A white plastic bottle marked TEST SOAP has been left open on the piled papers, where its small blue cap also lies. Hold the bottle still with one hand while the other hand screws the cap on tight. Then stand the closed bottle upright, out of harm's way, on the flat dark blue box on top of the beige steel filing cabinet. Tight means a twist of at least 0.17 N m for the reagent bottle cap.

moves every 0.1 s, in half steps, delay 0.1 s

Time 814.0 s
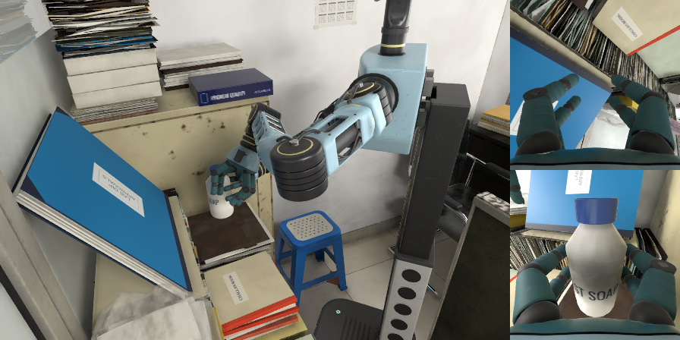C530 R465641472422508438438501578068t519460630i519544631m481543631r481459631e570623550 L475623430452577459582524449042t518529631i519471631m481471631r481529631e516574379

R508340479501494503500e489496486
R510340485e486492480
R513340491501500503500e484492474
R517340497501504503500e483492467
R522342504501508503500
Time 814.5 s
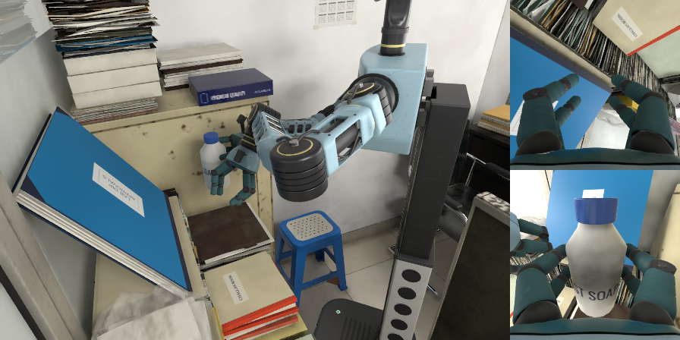C530 R465611468425509435435500576068t519460630i519544631m481543631r481459631e569622547 L475623430452577459582524449042t518529631i519471631m481471631r481529631e516574379

R526342515498510504500
R531346527498510504500
R535350537497510501500
R538354550497508501500
R539358561497508501500
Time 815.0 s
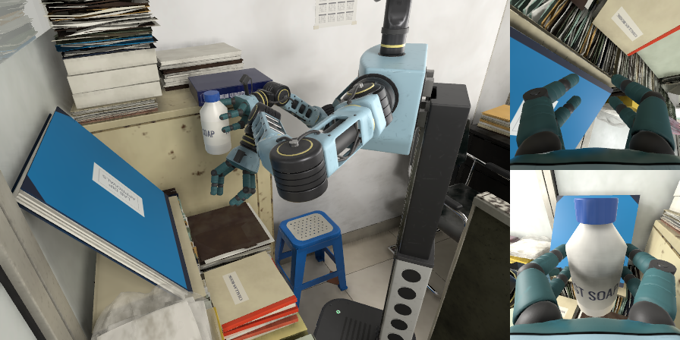C530 R470582471421508439439499579068t519460630i519544631m481543631r481459631e565620543 L475623430452577459582524449042t518529631i519471631m481471631r481529631e516574379

R536364571496508503500e458450540
R534368581496508503500e460444549
R527376594498510504500e465444552
R524386605498514504500
R520400617500518504500
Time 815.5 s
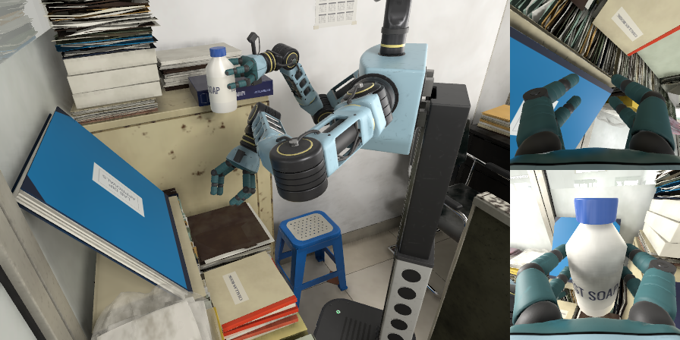C530 R475556485418507444444501583068t519460630i519544631m481543631r481459631e557611549 L475623430452577459582524449042t518529631i519471631m481471631r481529631e516574379

R515414628500524504500
R509434636501528503500e497472552
R504454645500530500500e505482549
R502476646501532498500
R499494642501530498500
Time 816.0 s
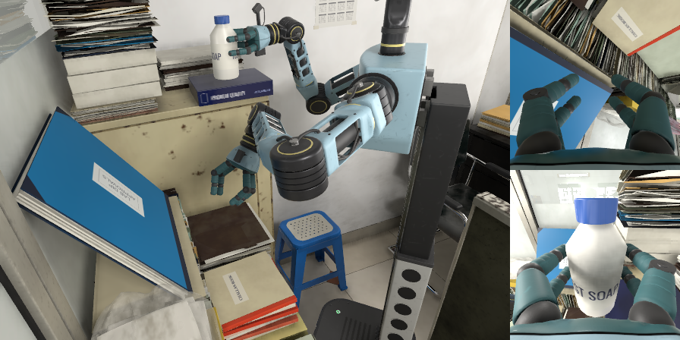C530 R477541512409506458458500591068t519460630i519544631m481543631r481459631e556604560 L475623430452577459582524449042t518529631i519471631m481471631r481529631e516574379

R498506626501528498500
R499518606500522500500
R499522580500516500500e527520522
R500520554
R502514532
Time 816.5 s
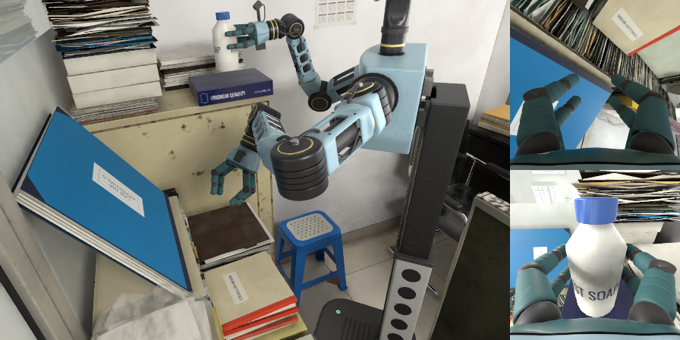C530 R476543532404507472472500596068t519460630i519544631m481543631r481459631e560605567 L475622431452577459582524449042t518529631i519471631m481471631r481529631e516574378

hold
R505502507500502500500
hold
hold
hold
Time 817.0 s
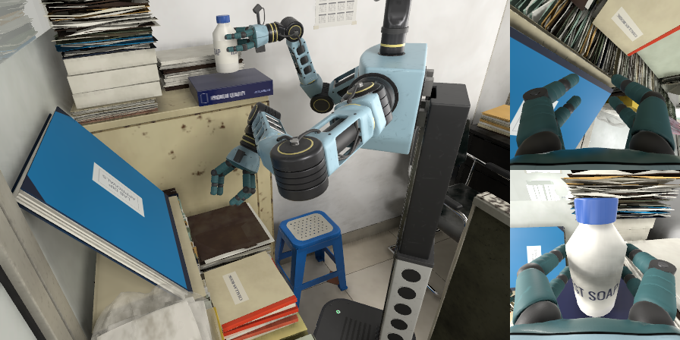C530 R476545536404507474474500597068t519460630i519544631m481543631r481459631e562607568 L475623430452577459582524449042t518529631i519471631m481471631r481529631e516574378

hold
hold
hold
R506498501 L504500500
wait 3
R504498500
R504502500
R504506500
R506510501
